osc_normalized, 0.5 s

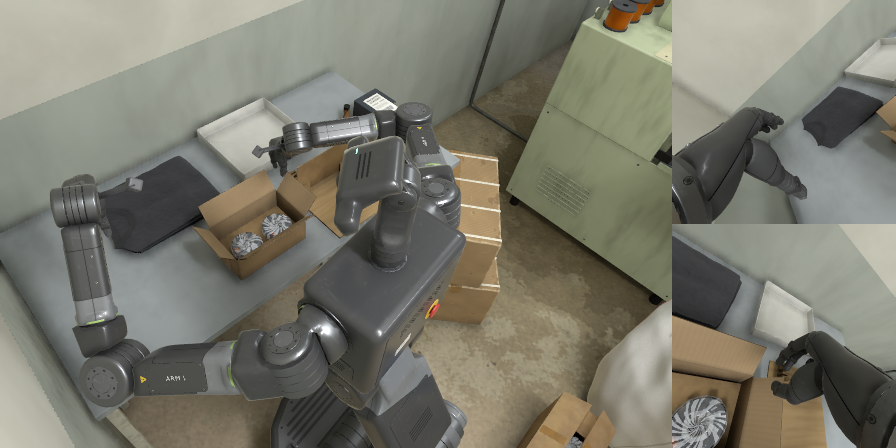R 524 -270 995, 0 0 -100, 90 -43 0, 24, tips 15 27 125, 24 66 126, 6 66 126, -10 40 66, -21 39 59. L 573 231 1207, 18 -9 -98, -92 34 -20, 96, tips 15 12 123, 21 -106 124, 4 -106 125, -13 -107 122, -28 -104 102. Base. Camera -232 467 2049, 37 -51 -78, -77 -63 5

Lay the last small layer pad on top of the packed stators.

[-0.044, -0.728, 0.004, 0.006, -0.004, 0.293, 0.60, 0.000, 0.015, -0.003, 0.000, 0.001, 0.000, 0.000, -0.011, -0.003, 0.007, 0.000, -0.001, 0.000, 0.000, 0.000, -0.001, -0.005, 0.001, 0.002, -0.003, 0.000, -1.00, 0.000, 0.000, 0.000, 0.000, 0.000, 0.000, 0.000, 0.000, 0.000, 0.000, 0.000, 0.000, 0.000, 0.000, 0.000, 0.000, 0.000, 0.000]
